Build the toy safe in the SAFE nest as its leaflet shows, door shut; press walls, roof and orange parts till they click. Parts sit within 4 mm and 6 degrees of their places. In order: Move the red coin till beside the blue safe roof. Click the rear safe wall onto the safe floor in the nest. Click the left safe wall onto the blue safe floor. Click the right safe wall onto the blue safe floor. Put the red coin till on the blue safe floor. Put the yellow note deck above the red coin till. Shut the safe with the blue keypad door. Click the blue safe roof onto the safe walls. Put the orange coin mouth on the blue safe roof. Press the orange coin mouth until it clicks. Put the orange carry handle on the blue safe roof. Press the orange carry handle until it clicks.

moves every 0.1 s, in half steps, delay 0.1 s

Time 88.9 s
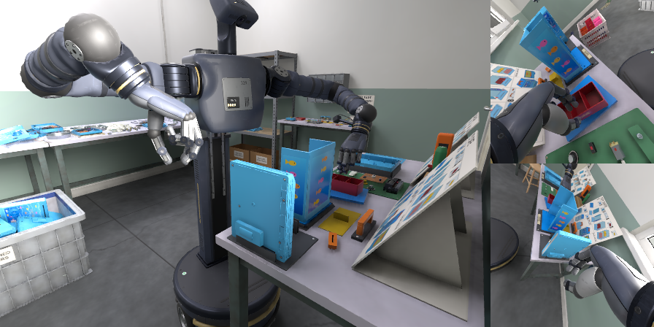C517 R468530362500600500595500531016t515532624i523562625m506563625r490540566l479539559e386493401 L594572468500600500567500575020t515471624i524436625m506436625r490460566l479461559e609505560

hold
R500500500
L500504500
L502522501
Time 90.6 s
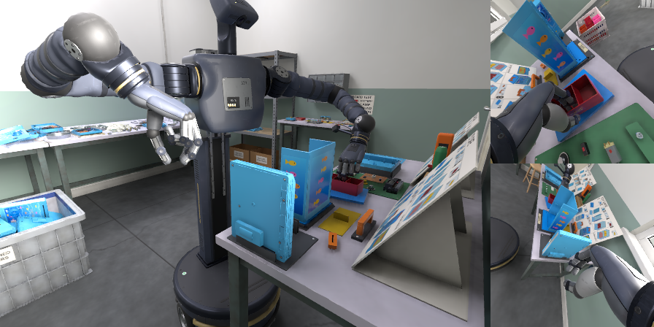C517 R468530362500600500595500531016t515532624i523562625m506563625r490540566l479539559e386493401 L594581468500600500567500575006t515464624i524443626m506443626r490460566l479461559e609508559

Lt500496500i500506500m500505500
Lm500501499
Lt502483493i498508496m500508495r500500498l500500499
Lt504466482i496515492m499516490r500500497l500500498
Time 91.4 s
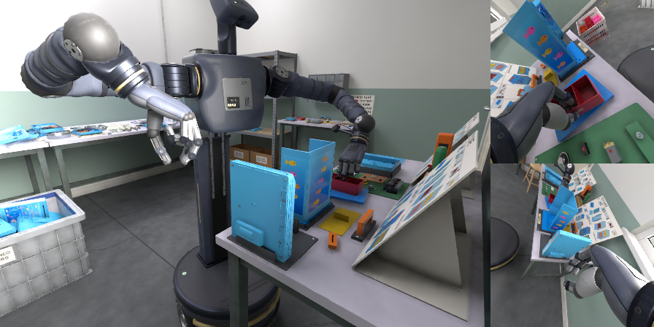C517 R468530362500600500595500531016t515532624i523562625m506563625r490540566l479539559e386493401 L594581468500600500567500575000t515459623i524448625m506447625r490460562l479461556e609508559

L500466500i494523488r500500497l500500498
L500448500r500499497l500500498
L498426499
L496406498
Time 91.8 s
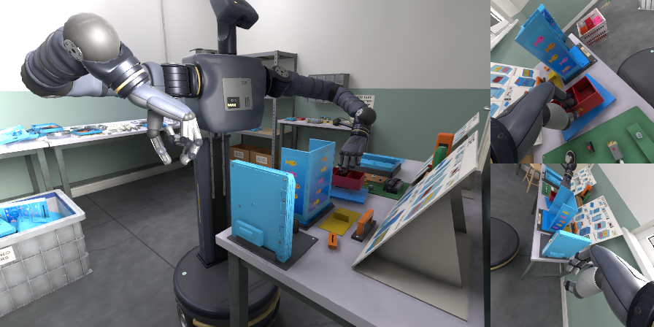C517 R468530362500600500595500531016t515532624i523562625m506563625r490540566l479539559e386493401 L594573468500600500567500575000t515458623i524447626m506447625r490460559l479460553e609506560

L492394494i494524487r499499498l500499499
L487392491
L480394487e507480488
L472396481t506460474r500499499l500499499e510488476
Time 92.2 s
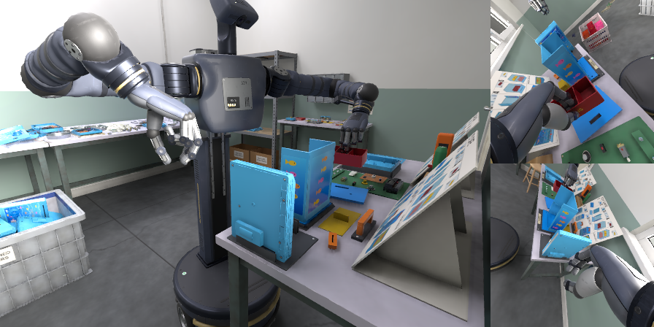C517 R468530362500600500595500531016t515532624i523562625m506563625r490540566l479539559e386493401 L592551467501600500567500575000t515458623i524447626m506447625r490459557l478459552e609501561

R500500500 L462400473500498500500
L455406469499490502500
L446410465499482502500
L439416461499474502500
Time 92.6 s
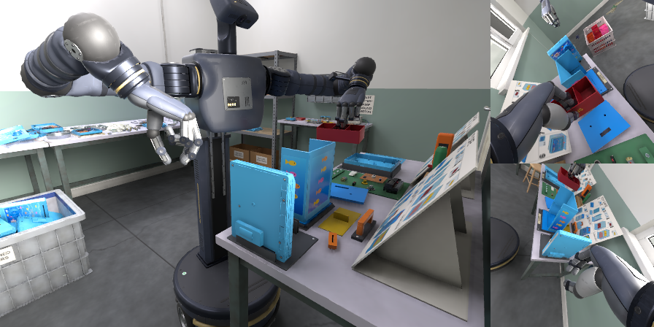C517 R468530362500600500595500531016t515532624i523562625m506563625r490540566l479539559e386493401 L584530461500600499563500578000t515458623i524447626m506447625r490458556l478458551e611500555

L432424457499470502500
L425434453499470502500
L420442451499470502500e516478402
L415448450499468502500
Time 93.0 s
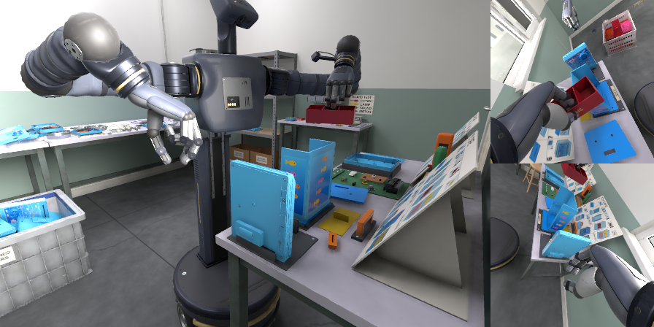C517 R468530363500600500595500531016t515532624i523562625m506563625r490540566l479539559e386493401 L569515452500600499545501589000t515458623i524447626m506447625r490458556l478458551e615499540

L411458450497468501500
L406468450497468501500
L404480451497466501500
L401494452497464501500
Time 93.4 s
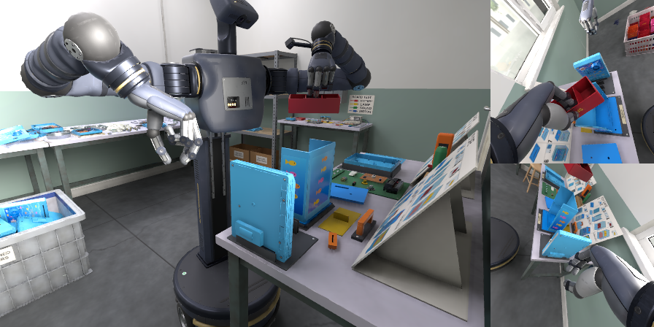C517 R468530362500600500595500531016t515532624i523562625m506563625r490540566l479539559e386493401 L550506441500600497523503597000t515458623i524447626m506447625r490458556l478458551e616491515

L400512458497464501500
L404528467497462501500
L415546477496462500500
L425564487496462500500
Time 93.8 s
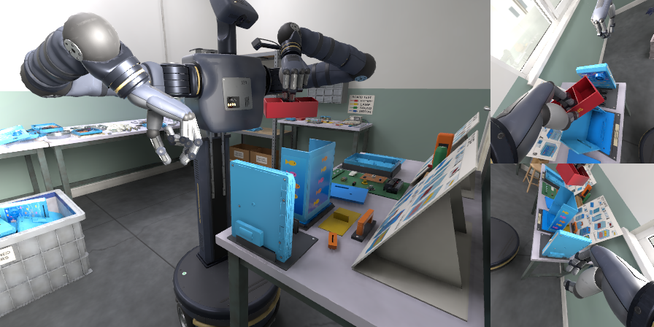C517 R468530362500600500595500531016t515532624i523562625m506563625r490540566l479539559e386493401 L529510432501600496497504600000t515458623i524447626m506447625r490458556l478458551e605483487

L440580498496462500500e433498417
L455588508497464501500e436484437
L471590516498466499500e447474451
L485590524498470499500t507460475i494525486r500499499e452490459
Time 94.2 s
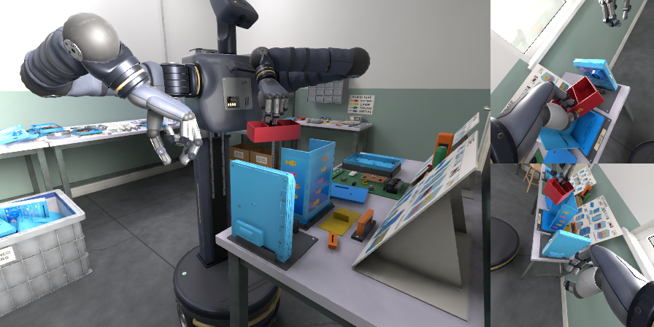C517 R468530362500600500595500531016t515532624i523562625m506563625r490540566l479539559e386493401 L518527432502600494470506595000t515458623i524447626m506447625r490458556l478458551e591480469

L494592528498472499500e454500462
L504598531497470501500e458524464
L512602533498470499500e463554467
L517602536498470499500e476574473
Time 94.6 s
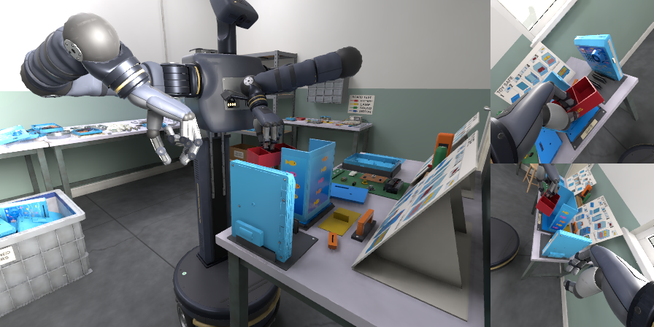C517 R468530362500600500595500531016t515532624i523562625m506563625r490540566l479539559e386493401 L517548438504600493451508587000t516458623i523447626m506447625r490457556l478458551e581481461

L524598535498468499500e479576480
L531594530498466499500
L530578520499470497500
L523554508499476497500
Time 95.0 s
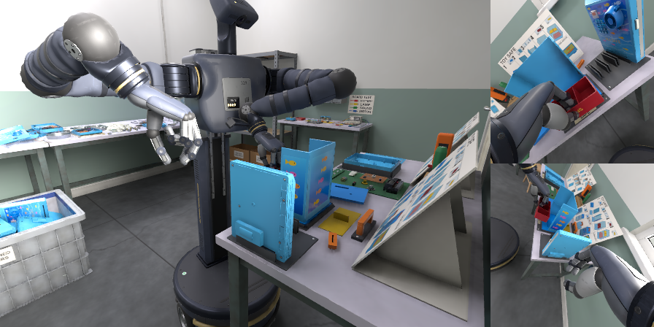C517 R468530362500600500595500531016t515532624i523562625m506563625r490540566l479539559e386493401 L523569445506600494432509573000t516458623i523447626m506447625r490457556l478458551e577497457

L515530501498484499500
hold
hold
L500498500
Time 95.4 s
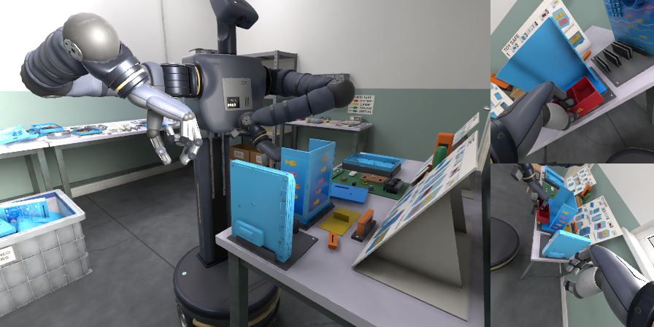C517 R468530362500600500595500531016t515532624i523562625m506563625r490540566l479539559e386493401 L525574445507600493425510566000t516458623i523447626m506447625r490457556l478458551e577504458

hold
Lt506460475i494525486l502503503
hold
hold
hold
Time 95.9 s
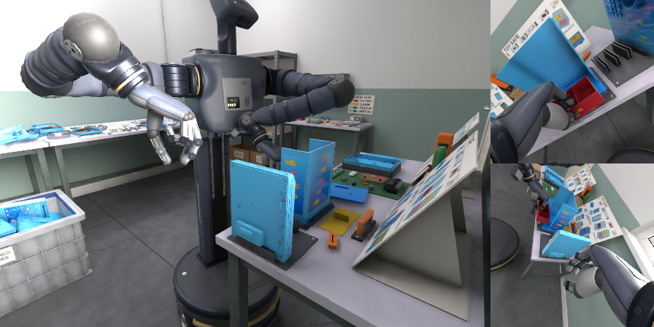C517 R468530362500600500595500531016t515532624i523562625m506563625r490540566l479539559e386493401 L525574445507600493425510566000t515458623i524447625m506447625r490457556l479461553e577504458

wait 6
L502502496496502495500
L506506494493506492500
L516508483492506489500
L530510473493504492500e510480503
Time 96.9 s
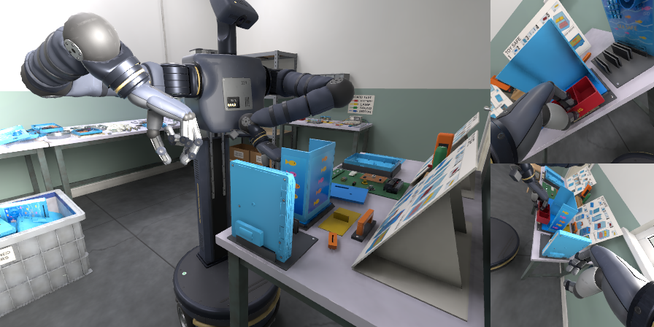C517 R468530362500600500595500531016t515532624i523562625m506563625r490540566l479539559e386493401 L526575445510599491427514567000t515458623i524447625m506447625r490457556l479461554e576504457

L543512462e523472512
L551514455e538476522
L551514455e544500532
L547512459e543510534
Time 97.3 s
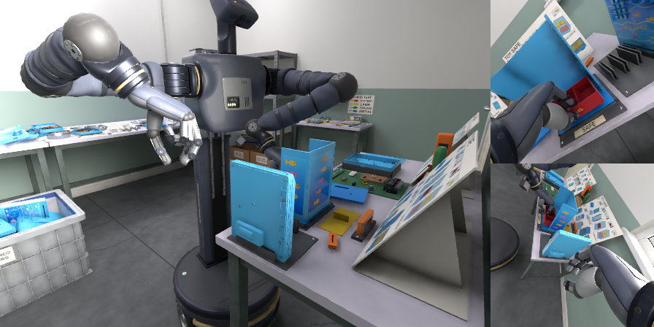C517 R468530362500600500595500531016t515532624i523562625m506563625r490540566l479539559e386493401 L534578437513598488429518568000t515458623i524447625m506447625r490457556l479461554e581500459

L535512473e531516528
L520514483e518514517
L508514493e510522512
L504512497e506524510
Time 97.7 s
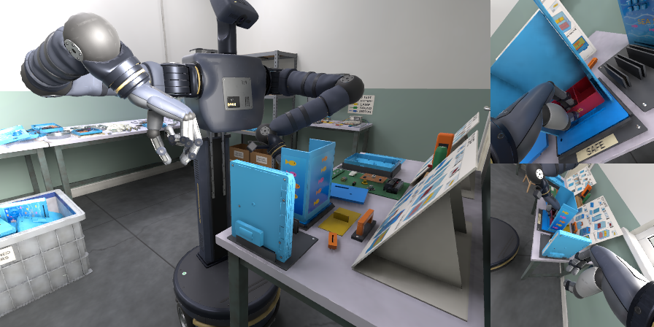C517 R468530362500600500595500531016t515532624i523562625m506563625r490540566l479539559e386492401 L542581430513598488429518568000t515458623i524447625m506447625r490457556l479461554e588502465

L500508500
hold
hold
hold
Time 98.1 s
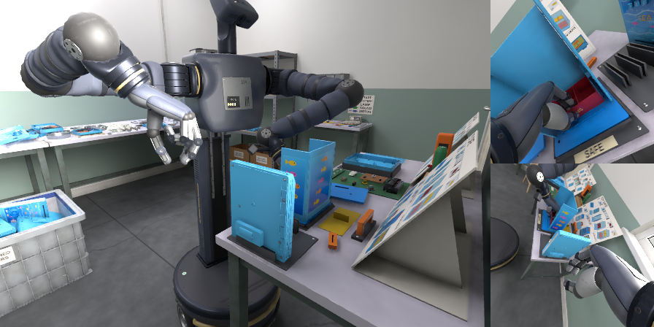C517 R468530362500600500595500531016t515532624i523562625m506563625r490540566l479539559e386492401 L542582430513598488429518568000t515458623i524447625m506447625r490457556l479461554e589505466

Lt503478490i497513494m499512494l500500501
Lt501500500i500501500m500501500l500500501
Lt500501500i499498500m499499500l501500500
Lt499502500i499497500m500497500l501500500
Lt499503499i500497499m500497499
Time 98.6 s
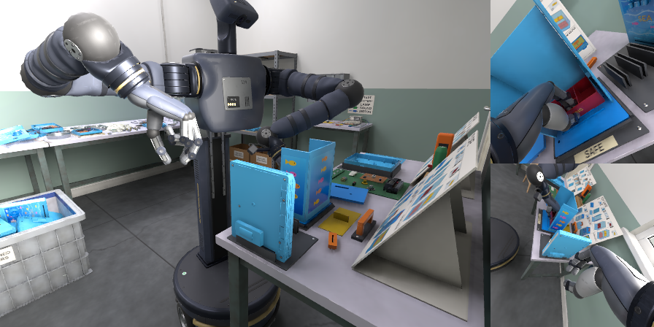C517 R468530362500600500595500531016t515532624i523562625m506563625r490540566l479539559e386492401 L542582430513598487429518568001t516461624i524445626m507445626r490457556l479461554e589505466

Lt500508500i500492500m500492500r500501502l500500501
Lt500508501m499492500r500502506l500500503
Lt500505501r500501504
Lm500498500
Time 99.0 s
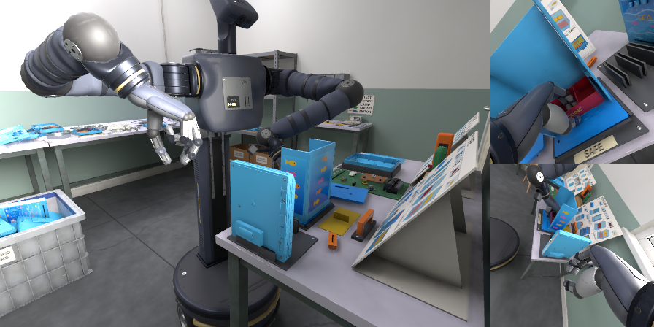C517 R468530362500600500595500531016t515532624i523562625m506563625r490540566l479539559e386492401 L542582430513598488429518568016t515468624i524437626m506437625r490459560l479462556e588505466

Lr500502503l500500502
L500490500r500502504
L500472500
L500454500r500500502l500499501
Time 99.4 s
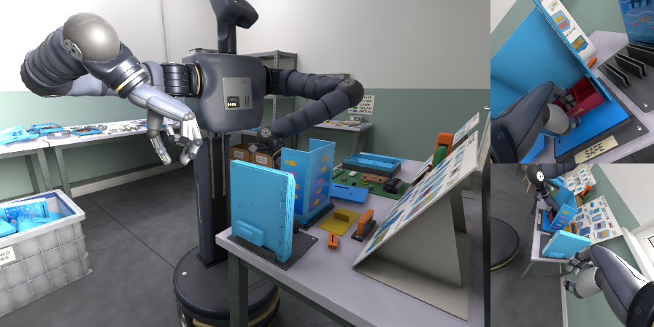C517 R468530362500600500595500531016t515532624i523562625m506563625r490540566l479539559e386492401 L542581430513598488429518568018t515469624i524437626m506436625r490461563l479462558e589505466

L500442500501496498500
L499430502503488499500r500499501e500460496
L499414502504478500500r500499501
Re502500501 L502402501506470501500r500499501l501500501e490442490
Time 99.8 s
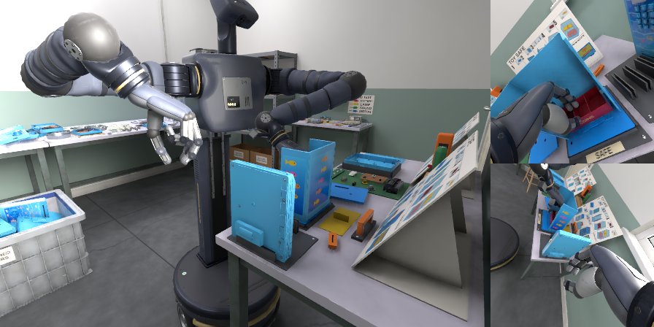C517 R468530362500600500595500531016t515532624i523562625m506563625r490540566l479539559e386492401 L542567430514598489425518564018t515469624i524437626m506436625r490460565l478461559e590499466

L504396500509464500500e478408486
L509396496509462500500e471380491
L512400490508462502500e469374504
L517410484508462502500e470386514
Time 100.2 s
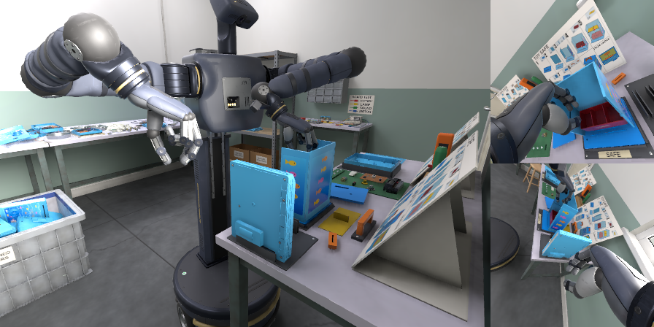C517 R468530362500600500595500531016t515532624i523562625m506563625r490540566l479539559e386493401 L544543430515599500410514540018t515469624i524437626m507436625r490460566l479461560e585474465

L524424476508462502500e471404516
L528440472505464503500e474426515
L532454469505468503500e477444513
L533470468505470503500e477462506
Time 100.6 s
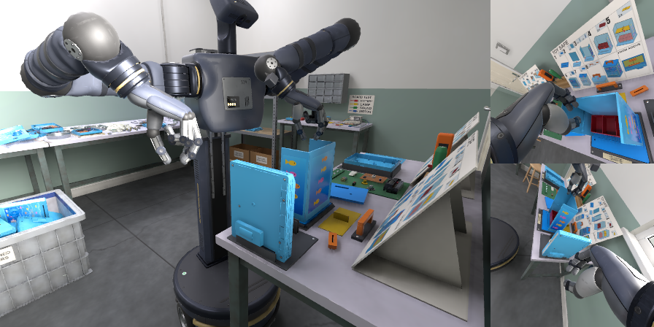C517 R468530362500600500595500531016t515532624i523562625m506563625r490540566l479539559e386492401 L548531426513599507402511518018t515469624i524437626m507436625r490460566l479461560e580460468

L535480464505470503500e480480499
L535492464505470503500e489502492
L536504462504472502500e494518486
L539518464503470504500e497530480
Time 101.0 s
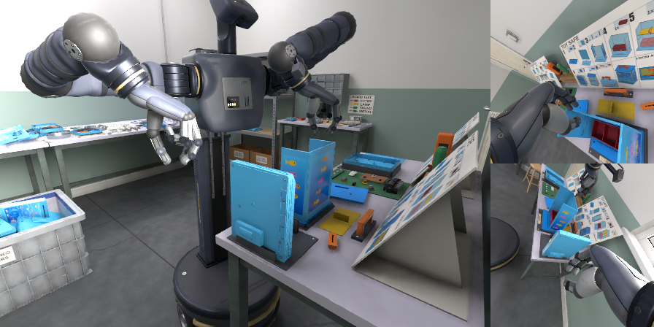C517 R468530362500600500595500531016t515532624i523562625m506563625r490540566l479539559e386493401 L555528418508599514400508497018t515469624i524437626m507436625r490460566l479461560e577455468

L542530463504468505500e497538476
L544546464504466505500e495548470
L542562468504464505500e495558470
L539578473502462505500e497568471
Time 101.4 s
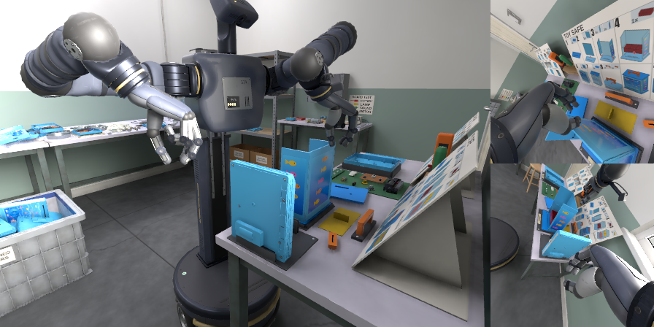C517 R468530362500600500595500531016t515532624i523562625m506563625r490540566l479539559e386492401 L564535411501598518404505473018t515469624i524437626m507436625r490460566l479461560e576463463

L536590483502462505500e500576475
L532600492502464505500e499582477
L526606498502464505500e500586484
L520608504501464507500
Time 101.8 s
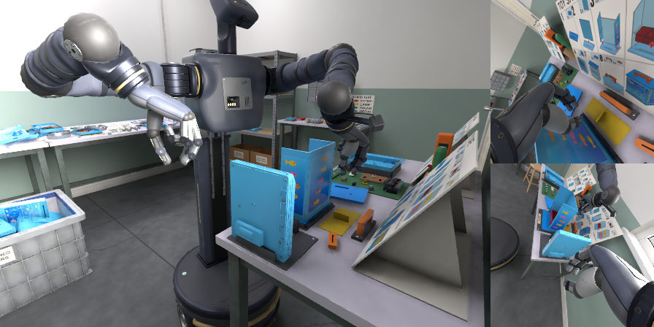C517 R468530362500600500595500531016t515532624i523562625m506563625r490540566l479539559e386493401 L571555407491598519415502448018t515469624i524437626m507436625r490460566l479461560e575479457

L513608509501464507500
L509594509499466506500e499588497
L503570506500474504500e499574506
L503542504501484503500
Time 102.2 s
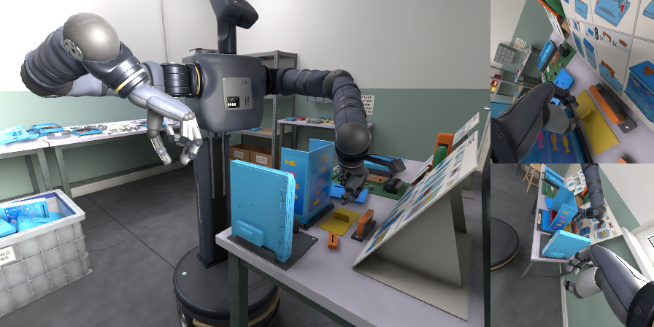C517 R468530362500600500595500531016t515532624i523562625m506563625r490540566l479539559e386493401 L573576409481597517431499428018t515469624i524437626m507436625r490460566l479461560e575498455

L499518502
L499502502498498499500
hold
hold
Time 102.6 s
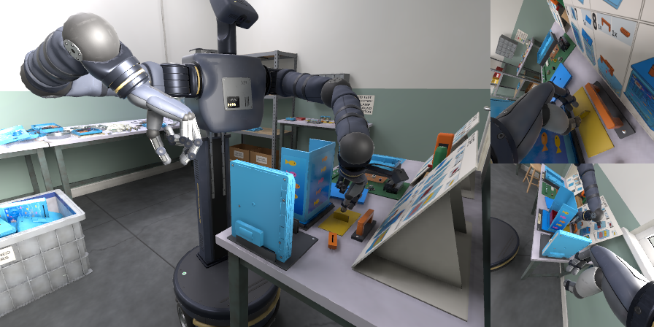C517 R468530362500600500595500531016t515532624i523562625m506563625r490540566l479539559e386493401 L573580409480597515435499424018t515469624i524437626m507436625r490460566l479461560e575504456

hold
hold
L500518500t500502500i500499500m500499500e496520500
L499536502e494538503
L498540504t500501500e492538502
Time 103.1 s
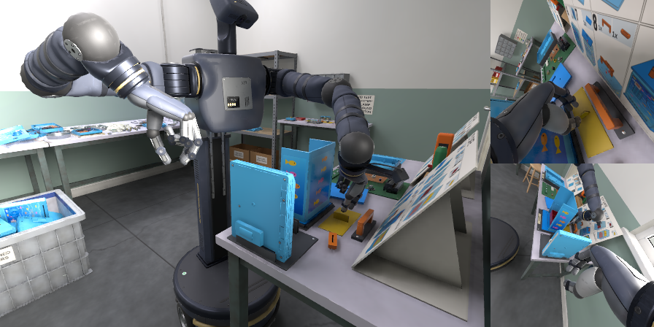C517 R468530362500600500595500531016t515532624i523562625m506563625r490540566l479539559e386493401 L573581409480597515435498424018t515470624i524436626m507436625r490460566l479461560e574505456

L499530502e492526502
L500516500
hold
L502500501500500500500
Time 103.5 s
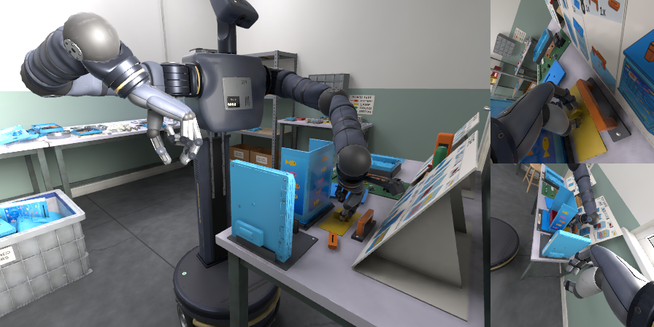C517 R468530362500600500595500531016t515532624i523562625m506563625r490540566l479539559e386492401 L573588409480597516435499424020t515471624i524436626m507435625r490460566l479461560e573511456

hold
Lt500496500i500506500m500504500
Lt500495500m500505500
Lt500495500i500507499m500505500
Lt500496500i500507499m500505500
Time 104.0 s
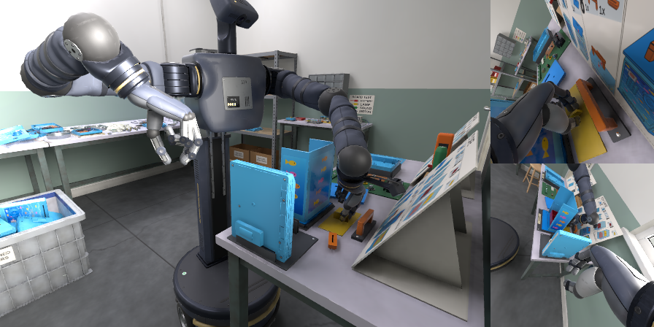C517 R468530362500600500595500531016t515532624i523562625m506563625r490540566l479539559e386492401 L573588410480597516435499424012t515467624i524441626m507439625r490460566l479461560e573511456

Lt500496500i500506500m500505500
Lt500496500i499505500m500506500
Li499500500m500506500
Lt500496499i499503499m500501499
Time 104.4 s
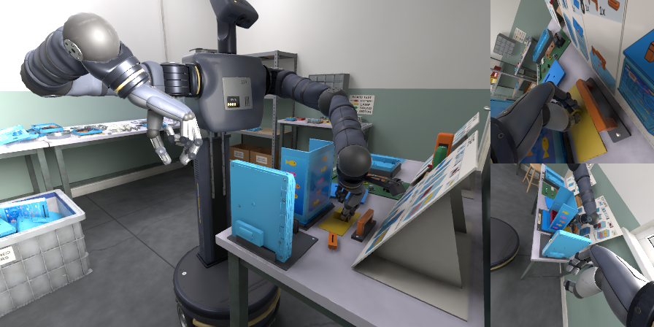C517 R468530362500600500595500531016t515532624i523562625m506563625r490540566l479539559e386492401 L573588410480597516435499424003t515464625i524446626m507446626r490460566l479461560e573511456

Lt501490496i499506498m499503497r500500498l500500498
Lt502484494i498509497m499506496r500500497l500500497
L500498500t502483493i498509496m499507496
L500488500i498509496m499507496r500500497l501500497
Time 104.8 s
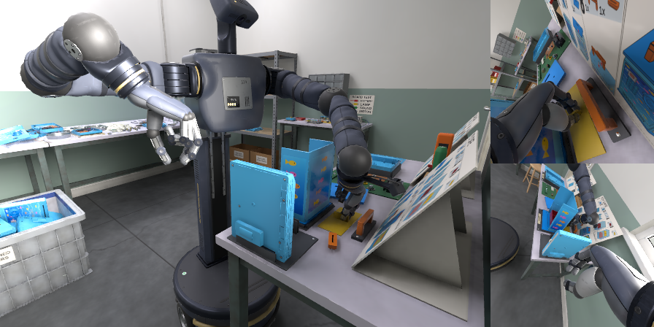C517 R468530362500600500595500531016t515532624i523562625m506563625r490540566l479539559e386492401 L573588409480597516435499424000t515462624i524447626m506446625r490460563l479461558e573511456

L500472500r500500497
L501454498500504500500t502484494m500507497l501499498
L500440496499508502500r500500497l500500498
L503436490499520502500
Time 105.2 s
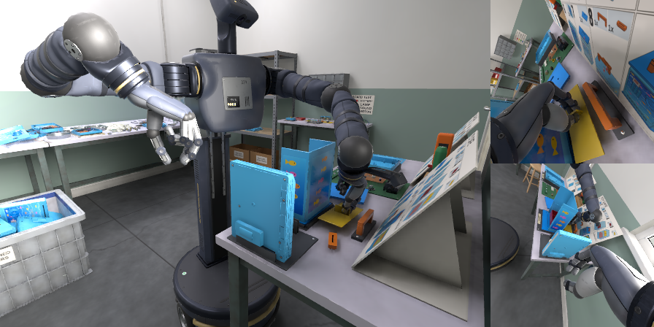C517 R468530362500600500595500531016t515532624i523562625m506563625r490540566l479539559e386492401 L573581409480597516433498426000t515462624i524448625m506446625r491460560l479460555e575508457

L506438489499532502500r499499497l500500498
L506442485498538504500
L508442481498538504500
L509440480499538502500r500499499l500499499e506452501
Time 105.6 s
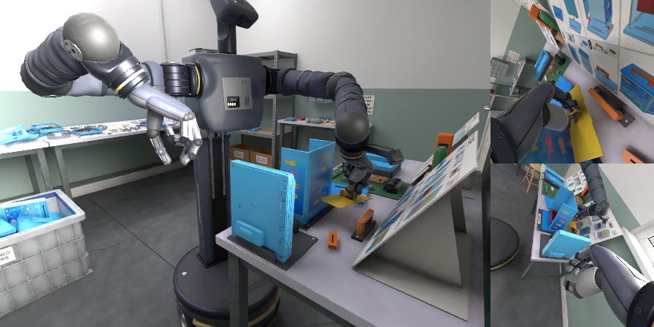C517 R468530362500600500595500531016t515532624i523562625m506563625r490540566l479539559e386492401 L575566406483597519416496446000t515462624i524448625m506446625r490459557l479460553e579497458

L507440479499540502500e504450502
L505440478498540504500e506454506
L506442480500538504500r500499499l500499499e507460508
L505442482500538504500e505456507
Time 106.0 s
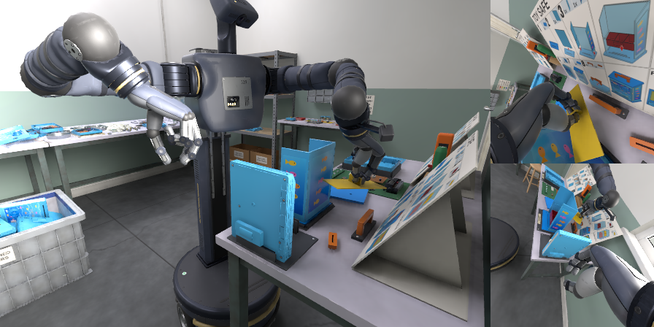C517 R468530362500600500595500531016t515532624i523562625m506563625r490540566l479539559e386492401 L576555402486596522405494469000t515462624i524448625m506446625r490458557l478459552e580490458

L503442481499538502500e506460510
L501442485499538502500e508462511
L500442487500538504500e510464515
L497442489500538504500e509460516
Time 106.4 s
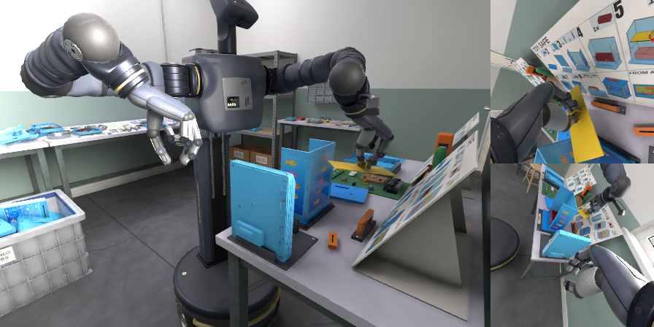C517 R468530362500600500595500531016t515532624i523562625m506563625r490540566l479539559e386493401 L577541398491596526400491500000t515462624i524448625m506446625r490458556l478458551e582479461

L495444493501538503500
L493448496501538503500
L492448498501538503500
L488450501500538504500
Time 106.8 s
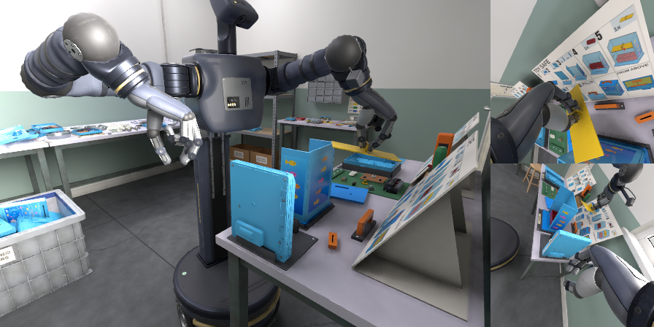C517 R468530362500600500595500531016t515532624i523562625m506563625r490540566l479539559e386493401 L576531397496596528404489525000t515462624i524448625m506446625r490458556l478458551e583473464

L486452504500538504500
L485456508501538503500
L483458511501538503500
L479460514503538504500e514472525
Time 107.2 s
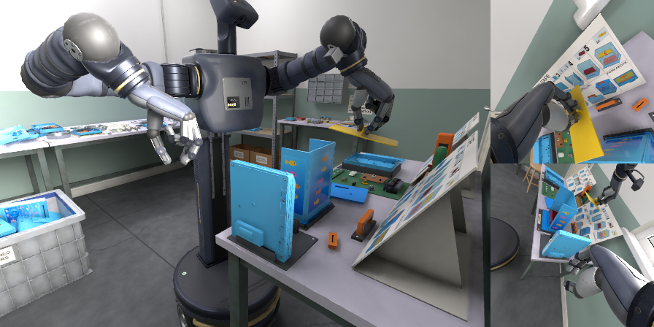C517 R468530362500600500595500531016t515532624i523562625m506563625r490540566l479539559e386493401 L572520398503596529417487554000t515462624i524448625m506446625r490458556l478458551e587467470

L478462516503540504500
L476466519503538504500
L474472523503538504500
L473474524504538502500
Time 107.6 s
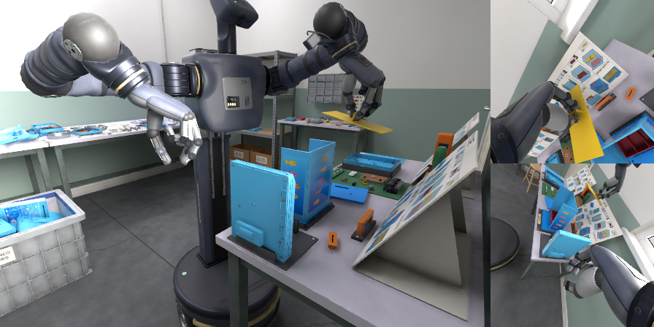C517 R468530362500600500595500531016t515532624i523562625m506563625r490540566l479539559e386493401 L568514402509595529433484572000t515462624i524448625m506446625r490458556l478458551e590463474

L473476526504538502500
L472482528504538502500
L471486530504538502500
L470490531504538502500e515494524
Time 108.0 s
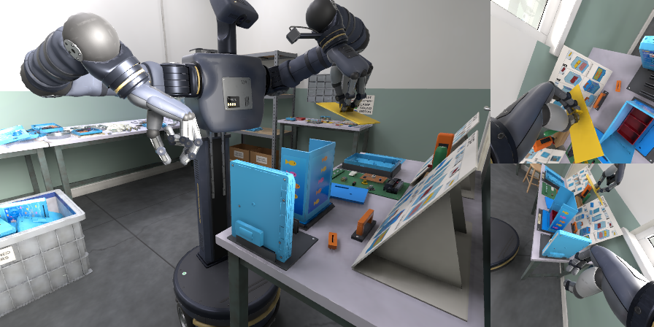C517 R468530362500600500595500531016t515532624i523562625m506563625r490540566l479539559e386493401 L562509408517595527459482590000t515462624i524448625m506446625r490458556l478458551e594461481

L468492531504538502500e515494524
L470496531504538502500e514500521
L471502530504538502500
L471506530504538502500
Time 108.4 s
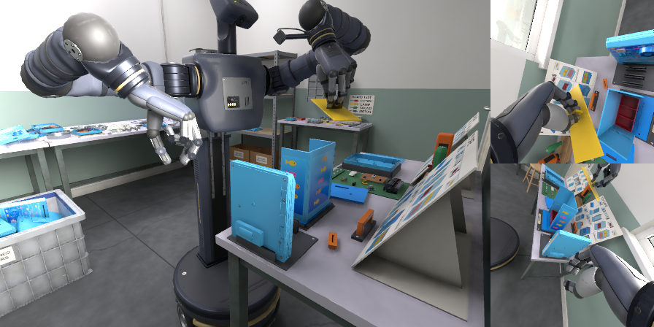C517 R468530362500600500595500531016t515532624i523562625m506563625r490540566l479539559e386493401 L556508414523594524483480596000t515462624i524448625m506446625r490458556l478458551e596461484

L471510530504538502500
L473514529504538500500
L476518528504538500500
L478520525503536499500
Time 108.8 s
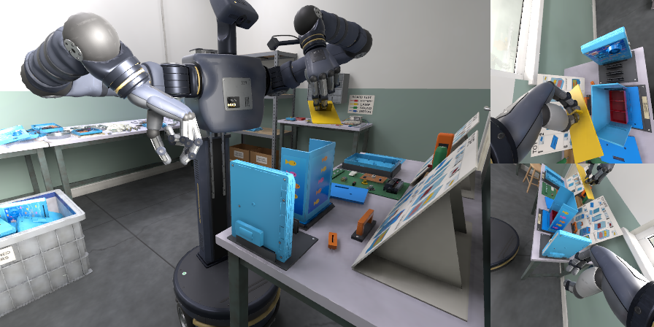C517 R468530362500600500595500531016t515532624i523562625m506563625r490540566l479539559e386493401 L550510420529594519510477597000t515462624i524448625m506446625r490458556l478458551e599463487

L479522523503536499500
L483524520504536500500e511514508
L483526518504534500500
L487528516503532499500
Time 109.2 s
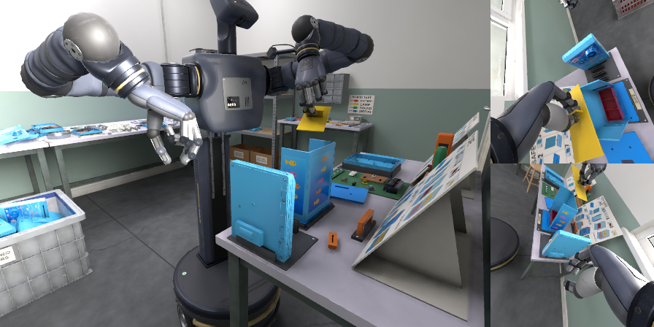C517 R468530362500600500595500531016t515532624i523562625m506563625r490540566l479539559e386493401 L546515424534593513536475590000t515462624i524448625m506446625r490458556l478458551e602467489

L489530512502532501500
L493528510503532499500
L494526508503530499500
L497522505503524499500
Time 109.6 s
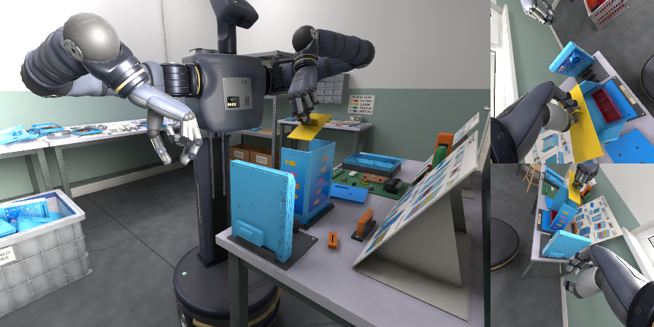C517 R468530362500600500595500531016t515532624i523562625m506563625r490540566l479539559e386493401 L544521426537593506555473579000t515462624i524448625m506446625r490458556l478458551e604472490

L498516504500516500500
L499508502500508500500
hold
hold
